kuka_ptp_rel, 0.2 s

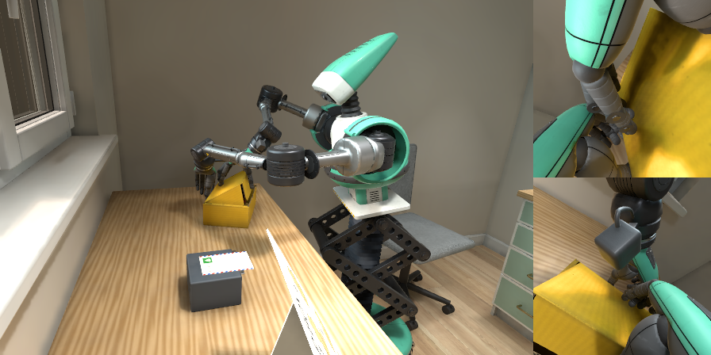R joints 125 25 -107 121 65 -84 109, 471 -3 111, 4 0 -100, 98 -17 4, 96, tips 16 -10 123, 21 102 125, 3 100 125, -13 104 122, -28 98 106. L joints 100 27 -92 79 113 -56 -50, 570 -18 61, 8 -1 -100, 4 100 -1, 31, tips 16 -24 125, 21 -70 126, 4 -70 125, -12 -71 121, -27 -72 109. Torso joints 165. Base. Camera 467 1101 495, -9 -95 -31, -100 8 5

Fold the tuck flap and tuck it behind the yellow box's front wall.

R: PTP_REL {A1 0.09, A2 -0.39, A3 -0.32, A4 0.33, A5 -0.66, A6 -0.31, A7 0.49}
R: GRIP(81.9)
R: SET_thumb({thumb_x -0.9, thumb_y -1.2, thumb_z -0.2})
R: SET_ring({ring_x -0.1, ring_y 1.6, ring_z 0.0})
L: PTP_REL {A1 0.05, A2 0.04, A3 -0.01, A4 0.11, A5 -0.03, A6 0.02, A7 0.08}
L: GRIP(31.4)
L: SET_thumb({thumb_x -1.5, thumb_y -0.8, thumb_z -0.3})
